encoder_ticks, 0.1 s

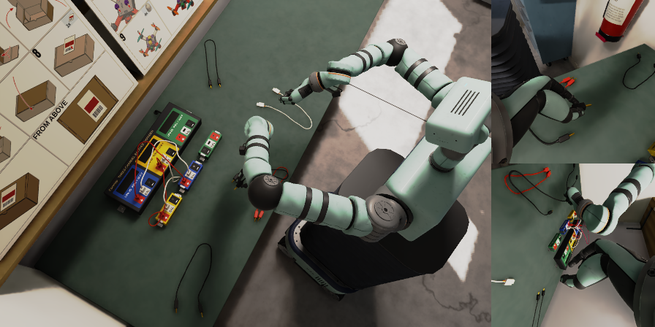R joints 75 36 -53 108 -148 74 141, 520 41 213, 64 0 -77, 0 100 0, 10, tips 12 23 105, 13 56 106, 6 36 62. L joints 96 58 -107 97 -122 120 40, 435 335 96, 23 69 -69, 91 9 40, 2, tips 13 -29 104, 13 -50 105, 6 -38 53. Torso joints 261. Base. Camera 207 702 1333, 20 -32 -93, -73 -68 8
2907,2457,1448,3272,362,2886,3647,10,12,23,105,13,56,106,6,36,62,3146,2709,830,3153,659,3414,2505,2,13,-29,104,13,-50,105,6,-38,53,261,0,0,2048

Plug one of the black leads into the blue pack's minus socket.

2907,2456,1448,3272,362,2887,3648,11,12,23,105,13,56,106,5,36,62,3128,2760,886,3168,658,3359,2566,0,13,-36,102,14,-43,103,6,-38,53,261,0,0,2048
